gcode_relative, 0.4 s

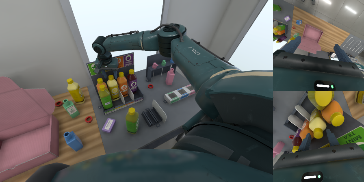R 615 -239 204, 16 -12 -98, 63 77 0, 52. L 382 337 664, 0 0 -100, 0 100 0, 110. Base. Head -36 46. Camera 94 -48 626, 56 -41 -72, -59 -81 0

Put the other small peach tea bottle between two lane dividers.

T1 G91 G1 X1.8 Y13.0 Z37.5 A0.0 B0.0 C6.4 S51.8
